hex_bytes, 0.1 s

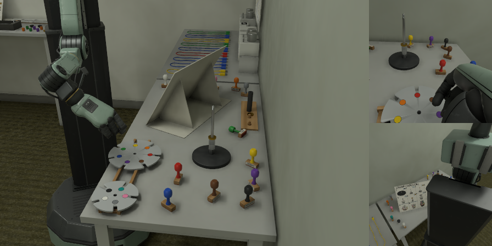R -246 611 1086, 23 89 38, 81 4 -58, 25, tips 22 25 129, 22 87 131, 8 53 90, -13 48 80. Base. Camera 728, 0 47 88, 100 0 0

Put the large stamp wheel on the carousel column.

800800800800800800C878008008008008008008008008008008008007DE800800
